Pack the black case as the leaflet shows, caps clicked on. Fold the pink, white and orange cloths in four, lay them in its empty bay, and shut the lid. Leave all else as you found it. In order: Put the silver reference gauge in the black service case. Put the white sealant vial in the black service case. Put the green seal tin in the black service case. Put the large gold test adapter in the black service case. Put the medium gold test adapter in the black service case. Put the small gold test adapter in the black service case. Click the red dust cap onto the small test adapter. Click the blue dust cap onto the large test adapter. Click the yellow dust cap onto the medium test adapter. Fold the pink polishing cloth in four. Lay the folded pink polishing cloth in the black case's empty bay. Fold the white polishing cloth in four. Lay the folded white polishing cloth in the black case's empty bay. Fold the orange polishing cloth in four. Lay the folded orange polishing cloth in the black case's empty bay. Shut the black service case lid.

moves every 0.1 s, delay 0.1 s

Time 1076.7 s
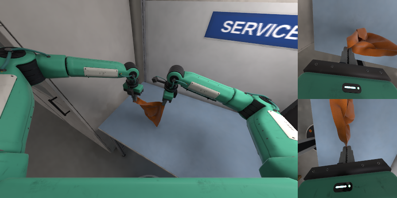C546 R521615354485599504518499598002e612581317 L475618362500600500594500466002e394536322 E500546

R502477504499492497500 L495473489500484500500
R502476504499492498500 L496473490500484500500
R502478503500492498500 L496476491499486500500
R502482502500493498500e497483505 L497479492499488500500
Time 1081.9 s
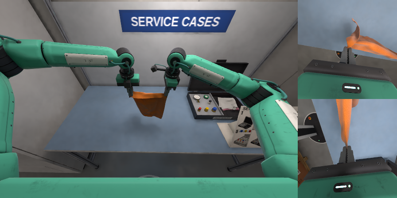C546 R523601357490600500499500600002e611569321 L472601356500600499600500501002e390528317 E500546

hold
hold
hold
hold
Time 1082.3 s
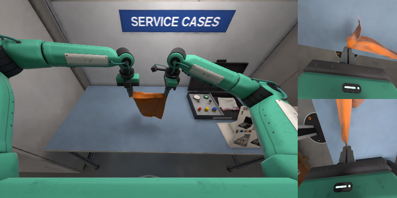C546 R523601357490600500499500600002e611569321 L472601356500600499600500501002e390528317 E500546

hold
hold
hold
hold
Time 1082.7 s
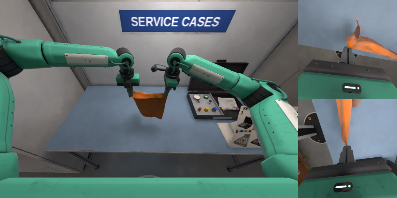C546 R523601357490600500499500600002e611569321 L472601356500600499600500501002e390528317 E500546

hold
hold
hold
hold
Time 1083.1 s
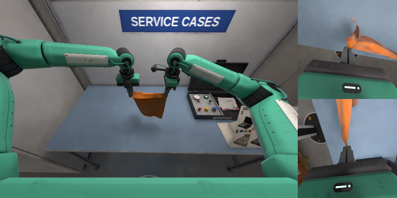C546 R523601357490600500499500600002e611569321 L472601356500600499600500501002e390528317 E500546

hold
hold
hold
hold
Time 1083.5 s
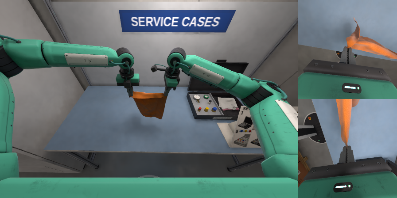C546 R523601357490600500499500600002e611569321 L472601356500600499600500501002e390528317 E500546

hold
hold
hold
hold
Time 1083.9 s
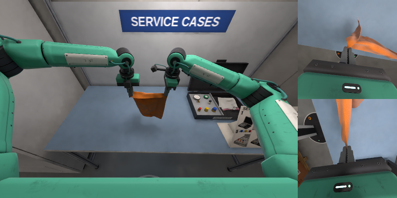C546 R523601357490600500499500600002e611569321 L472601356500600499600500501002e390528317 E500546

hold
hold
hold
hold
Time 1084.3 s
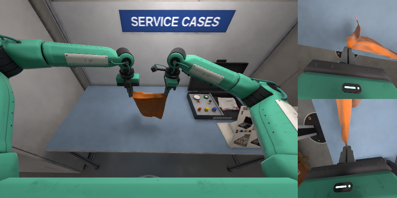C546 R523601357490600500499500600002e611569321 L472601356500600499600500501002e390528317 E500546

hold
hold
hold
hold
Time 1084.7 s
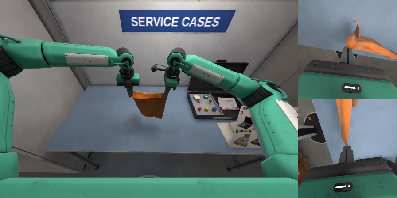C546 R523601357490600500499500600002e611569321 L472601356500600499600500501002e390528317 E500546

R500499502 L499499502500499500500
R499499506500500499500 L498499507500496500500
R497500514500501498500 L497500514500493500500
R496501520500501497500 L496500521501490500500
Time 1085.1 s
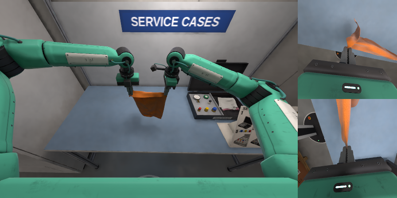C546 R522601359491600500499500600002e610569322 L472601359500600499600500505002e390528317 E500546

R496501526501501497500 L494500526501488500500
R495500529501501496500 L494500529500487500500
R495500529500501496500 L494500530500486500500
R496501530501501496500 L494501530501485500500
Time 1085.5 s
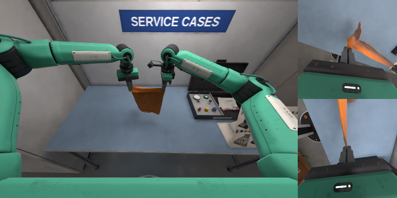C546 R520602373497600499500501600002e600566326 L469602373500600499597500526002e394530320 E500546

R497502530501500497500 L494501530501486500500
R497503529 L495502530501487501500
R498504530 L495503531501487501500
R498505530501501499500 L496504531501488500500
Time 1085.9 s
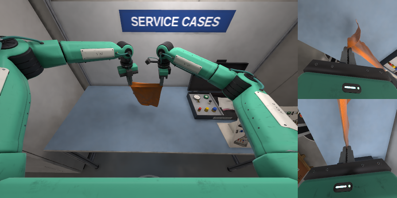C546 R518603387499600500500500600002e591565330 L467603387500600499589500545003e400533323 E500546

R499505530 L496505531501489500500
R499505529 L496505530501489501500e525509511
R499504526 L496505527501490501500e525508510
R500503522 L497504523501491501500
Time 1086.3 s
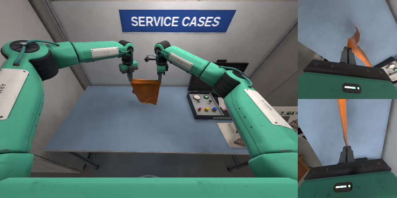C546 R516606398500600500501500600002e583564332 L467606399501600499582500557003e406536326 E500546

R501502515 L497502515501493501500
R502501509 L497500509
R502500503 L497500503501498500500
R502499499500500500500
